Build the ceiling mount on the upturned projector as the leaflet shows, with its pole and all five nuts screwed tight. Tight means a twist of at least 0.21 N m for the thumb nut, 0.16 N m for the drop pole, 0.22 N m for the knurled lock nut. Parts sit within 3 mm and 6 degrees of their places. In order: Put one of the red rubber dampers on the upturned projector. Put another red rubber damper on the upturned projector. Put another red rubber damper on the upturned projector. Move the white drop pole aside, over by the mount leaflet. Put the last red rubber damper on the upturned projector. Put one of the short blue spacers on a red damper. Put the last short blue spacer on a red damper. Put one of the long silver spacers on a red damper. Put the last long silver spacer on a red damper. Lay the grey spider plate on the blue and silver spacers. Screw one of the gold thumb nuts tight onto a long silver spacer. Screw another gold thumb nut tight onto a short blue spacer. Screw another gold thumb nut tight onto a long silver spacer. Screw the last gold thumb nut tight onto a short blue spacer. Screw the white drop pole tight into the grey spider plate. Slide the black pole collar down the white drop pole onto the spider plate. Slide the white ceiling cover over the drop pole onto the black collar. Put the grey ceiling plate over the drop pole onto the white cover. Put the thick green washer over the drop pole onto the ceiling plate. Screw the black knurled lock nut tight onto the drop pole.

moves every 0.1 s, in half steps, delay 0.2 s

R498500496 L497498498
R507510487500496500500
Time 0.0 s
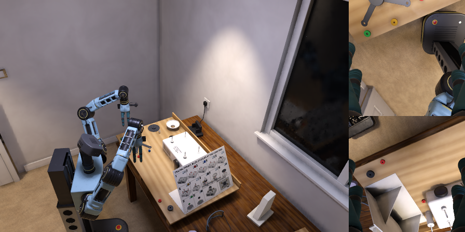C537 R453790548500600500488500599112t519434631i519566631m481566631r481434631e428772486 L423791635500600500512500401112t519566631i519434631m481434631r481566631e357774625

R521526473500490500500
R544548453500482500500
R564570430500472500500
R579586416500460500500e549534407
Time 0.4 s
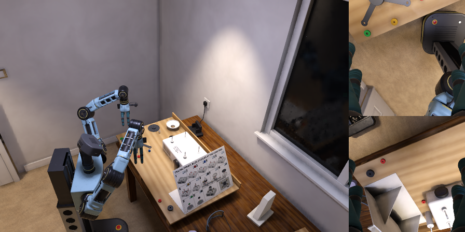C537 R455792546500600500485500599112t519434631i519566631m481566631r481434631e429772484 L423791635500600499512499401112t519566631i519434631m481434631r481566631e357774625

R588596408500452500500e549542404
R589600406500446500500e545550409
R589602406500444500500e543556415
R590602405500442500500e540562420
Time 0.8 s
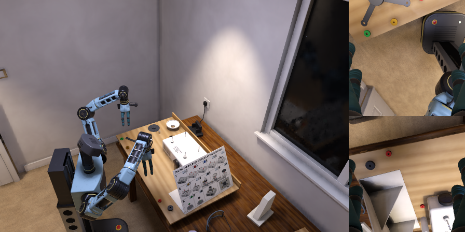C537 R468806533500600500464500593112t519434631i519566631m481566631r481434631e437777470 L423791635500600499512499401112t519566631i519434631m481434631r481566631e357774625

R590602405498440499500e535564427
R591602403498438499500e529564435
R590602405500438497500e525564441
R590602405500440497500e522564449
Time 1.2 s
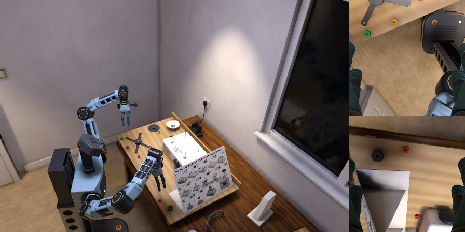C537 R483823518499600500435499576112t519434631i519566631m481566631r481434631e444787457 L423791635500600499512499401112t519566631i519434631m481434631r481566631e357774625

R590602405500442497500e519562457
R590600405498448499500e517560466
R588596408498452499500e517558476
R578586418498462499500e513546485 L498500499
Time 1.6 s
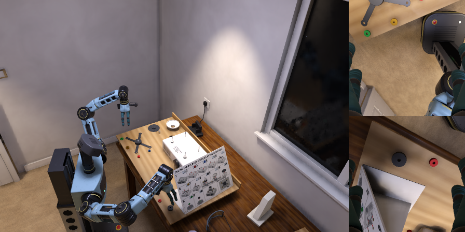C537 R498840503499600501413499550112t519434631i519566631m481566631r481434631e447797448 L423791635500600500512500401112t519566631i519434631m481434631r481566631e357774625

R563570432500472497500 L498500499
R543546454500482497500
R523524475
hold
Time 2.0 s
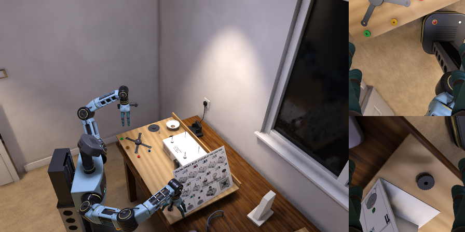C537 R510853491499600500405499530112t519434631i519566631m481566631r481434631e450805444 L423791635500600500512500401112t519566631i519434631m481434631r481566631e357774625

hold
hold
hold
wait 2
R497496500
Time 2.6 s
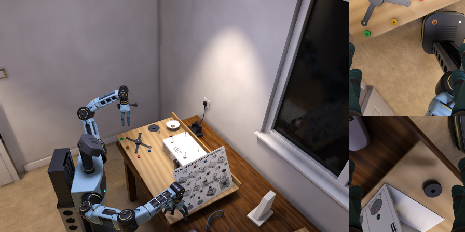C537 R512856489500600500404500528112t519434631i519566631m481566631r481434631e450807444 L423791635500600500512500401112t519566631i519434631m481434631r481566631e357774625

hold
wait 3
R498496499 L498496499
R498490499e500492500 L498490499e503490500
R498480499e500482500 L498480499e502480501
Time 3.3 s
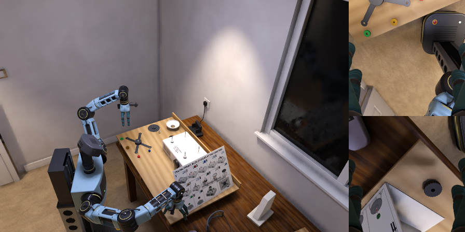C537 R512855489500600500404500528112t519434631i519566631m481566631r481434631e450807444 L423791635500600500512500401112t519566631i519434631m481434631r481566631e357774625

R497470498e500470500 L497470498e500468500
R497458498e502460501 L497460498e500458500
R498448499e502452501 L497448498e503450500
R498438499e500444503 L498438499e506444499
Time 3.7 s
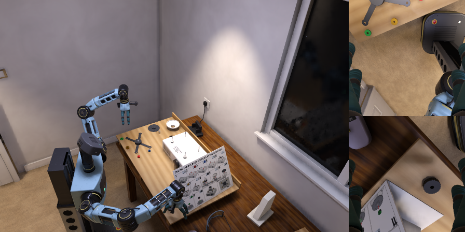C537 R512852489500600500404500528112t519434631i519566631m481566631r481434631e450805444 L423788635500600500512500401112t519566631i519434631m481434631r481566631e357772625

R498432499e502442504 L498432499e507440497
R498436499e500442503 L498436499e506440499
R498438499e500442503 L498438499e504440498
R498442499e500444503 L497440500e503442500
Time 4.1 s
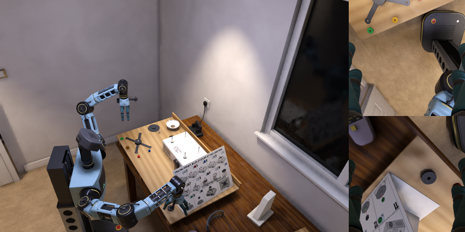C537 R512842489500600500404500528112t519434631i519566631m481566631r481434631e450796444 L423778635500600500512500401112t519566631i519434631m481434631r481566631e357763625

R498440499e500444503 L497440500e503442500
R497444500e502444501 L497444500e500444500
R497444500e502444501 L497444498e500444500
R496442499e502444501 L497442498e502444501
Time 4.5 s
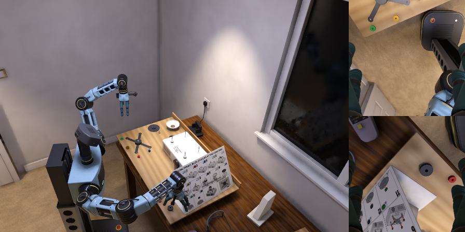C537 R513832489500600500404500528112t519434631i519566631m481566631r481434631e450787444 L423769635500600500512500401112t519566631i519434631m481434631r481566631e358754625

R497442498e502444501 L497444498e502444501
R497442498e502444501 L498442499e503444500
R498444499e500446503 L498444499e503444500
R498446499e500446503 L498446499e503444500
